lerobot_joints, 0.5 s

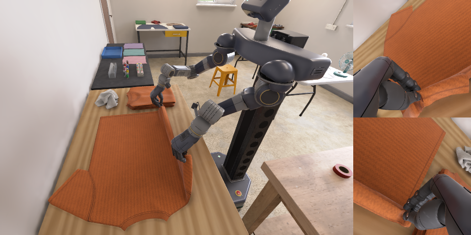R joints 58 53 -79 104 42 -89 35, 466 -223 875, -25 0 -97, 97 0 -25, 0, tips 15 37 125, 22 51 126, 4 52 127, -12 47 122, -27 49 110. L joints -34 49 62 116 -30 -110 -47, 440 267 953, -14 0 -99, -99 0 14, 0, tips 15 -41 125, 22 -52 126, 6 -51 126, -12 -47 122, -28 -49 109. Torso joints 568. Base. Camera 585 698 1507, -20 -76 -62, -97 22 4
{"right_j1.pos": 57.7, "right_j2.pos": 53.0, "right_j3.pos": -78.7, "right_j4.pos": 104.1, "right_j5.pos": 41.7, "right_j6.pos": -89.2, "right_j7.pos": 35.4, "right_grip.pos": 0, "right_thumb_x.pos": 15.3, "right_thumb_y.pos": 37.3, "right_thumb_z.pos": 125.4, "right_index_x.pos": 21.7, "right_index_y.pos": 51.1, "right_index_z.pos": 125.9, "right_middle_x.pos": 4.3, "right_middle_y.pos": 52.4, "right_middle_z.pos": 126.8, "right_ring_x.pos": -12.5, "right_ring_y.pos": 47.1, "right_ring_z.pos": 122.0, "right_little_x.pos": -27.1, "right_little_y.pos": 48.5, "right_little_z.pos": 109.5, "left_j1.pos": -33.9, "left_j2.pos": 48.9, "left_j3.pos": 62.5, "left_j4.pos": 116.1, "left_j5.pos": -30.0, "left_j6.pos": -109.7, "left_j7.pos": -47.4, "left_grip.pos": 0, "left_thumb_x.pos": 15.4, "left_thumb_y.pos": -41.0, "left_thumb_z.pos": 125.1, "left_index_x.pos": 21.8, "left_index_y.pos": -52.2, "left_index_z.pos": 126.2, "left_middle_x.pos": 6.3, "left_middle_y.pos": -50.7, "left_middle_z.pos": 125.6, "left_ring_x.pos": -12.4, "left_ring_y.pos": -47.3, "left_ring_z.pos": 121.9, "left_little_x.pos": -28.0, "left_little_y.pos": -49.0, "left_little_z.pos": 109.4, "t1.pos": 568.5, "forward.pos": 0.0, "left.pos": 0.0, "turn_left.pos": 0.0}

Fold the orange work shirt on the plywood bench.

{"right_j1.pos": 56.1, "right_j2.pos": 53.9, "right_j3.pos": -77.9, "right_j4.pos": 102.4, "right_j5.pos": 42.6, "right_j6.pos": -89.7, "right_j7.pos": 35.3, "right_grip.pos": 0, "right_thumb_x.pos": 21.4, "right_thumb_y.pos": 82.4, "right_thumb_z.pos": 100.2, "right_index_x.pos": 17.7, "right_index_y.pos": 25.4, "right_index_z.pos": 112.6, "right_middle_x.pos": 5.0, "right_middle_y.pos": 37.6, "right_middle_z.pos": 119.1, "right_ring_x.pos": -12.5, "right_ring_y.pos": 47.1, "right_ring_z.pos": 122.1, "right_little_x.pos": -27.0, "right_little_y.pos": 48.5, "right_little_z.pos": 109.5, "left_j1.pos": -33.0, "left_j2.pos": 51.1, "left_j3.pos": 61.5, "left_j4.pos": 113.0, "left_j5.pos": -32.2, "left_j6.pos": -108.7, "left_j7.pos": -47.2, "left_grip.pos": 0, "left_thumb_x.pos": 20.7, "left_thumb_y.pos": -84.6, "left_thumb_z.pos": 99.3, "left_index_x.pos": 18.6, "left_index_y.pos": -27.0, "left_index_z.pos": 113.4, "left_middle_x.pos": 5.0, "left_middle_y.pos": -38.6, "left_middle_z.pos": 118.6, "left_ring_x.pos": -12.4, "left_ring_y.pos": -47.2, "left_ring_z.pos": 121.9, "left_little_x.pos": -27.9, "left_little_y.pos": -49.0, "left_little_z.pos": 109.4, "t1.pos": 568.1, "forward.pos": 0.0, "left.pos": 0.0, "turn_left.pos": 0.0}
